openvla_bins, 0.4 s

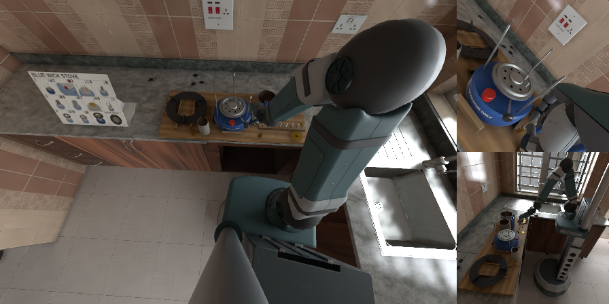R 123 -163 770, 0 33 94, -14 -93 33, 0, tips 18 35 106, 19 54 108, 6 44 68. Base. Head 12 67. Camera 831, 0 -39 -92

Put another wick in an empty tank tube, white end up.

87 78 139 129 122 113 0 128 128 128 128 128 128 128 128 128 128 128 128 128 128
